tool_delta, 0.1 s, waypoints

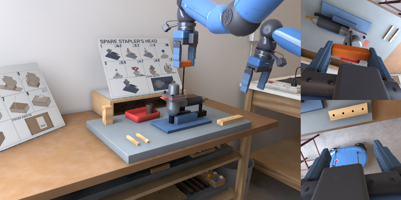R 406 216 1001, -11 98 17, 84 0 55, 94. L 133 129 1005, 0 100 0, -71 0 -71, 75. Base. Camera 419, 1 27 96, 100 -2 0

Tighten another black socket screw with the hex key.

R500500500500500501500 L500500494500500527491 B500500500
